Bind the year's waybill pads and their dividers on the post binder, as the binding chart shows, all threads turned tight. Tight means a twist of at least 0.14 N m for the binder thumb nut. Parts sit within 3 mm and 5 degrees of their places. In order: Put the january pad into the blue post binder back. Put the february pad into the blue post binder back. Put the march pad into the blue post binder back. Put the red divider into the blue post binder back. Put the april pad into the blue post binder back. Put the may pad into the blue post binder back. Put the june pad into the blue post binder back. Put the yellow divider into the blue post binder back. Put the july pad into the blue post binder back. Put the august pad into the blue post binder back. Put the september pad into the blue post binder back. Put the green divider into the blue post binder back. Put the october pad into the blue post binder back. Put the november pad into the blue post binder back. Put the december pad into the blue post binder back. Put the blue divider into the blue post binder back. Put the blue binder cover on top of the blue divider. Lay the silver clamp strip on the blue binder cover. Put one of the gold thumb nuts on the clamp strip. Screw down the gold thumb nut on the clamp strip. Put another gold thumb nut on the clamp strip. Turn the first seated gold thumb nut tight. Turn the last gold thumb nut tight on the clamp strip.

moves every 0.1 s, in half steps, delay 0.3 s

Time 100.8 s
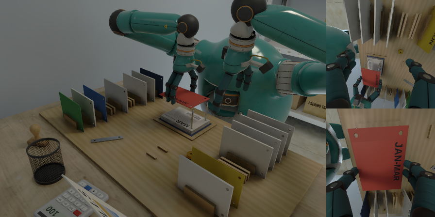C529 R524599457499600500430499429100t500441646i512558647m488558647e466546501 L551576410503597522434519428116t500568646i512435647m488434647e616547377

R500504500
R498502500
R498502500
R500502500
R502502500
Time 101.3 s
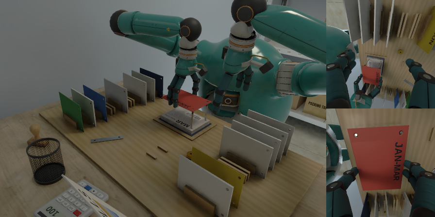C529 R525601456499600500429499429100t500441646i512558647m488558647e466547501 L551576410503597522434519428116t500568646i512435647m488434647e616547377

R502502500
hold
R500502502
hold
hold
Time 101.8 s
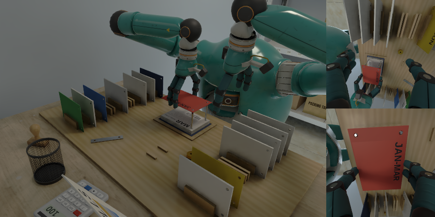C529 R525602456499600500429499429100t500441646i512558647m488558647e466547501 L551576410503597522434519428116t500568646i512435647m488434647e616547377

R500500498
hold
hold
hold
R500502500
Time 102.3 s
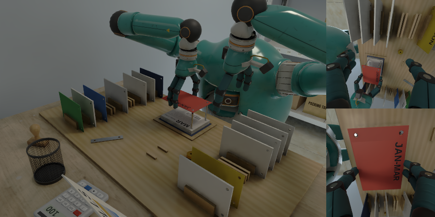C529 R525602456499600500429499429100t500441646i512558647m488558647e466547501 L551576410503597522434519428116t500568646i512435647m488434647e616547377

R500506500
R500514500
R500524500
R500528500
R500528500
R500528500
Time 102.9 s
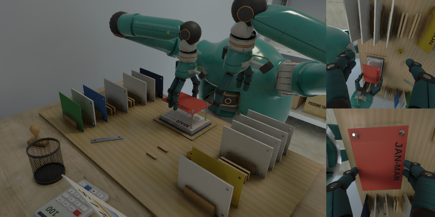C529 R525605456499600500430499429100t500441646i512558647m488558647e465549500 L551576410503597522434519428116t500568646i512435647m488434647e616547377

R500528500
R500528500
R500528500
R500528500
R500528500t500510501i500493501m500492501
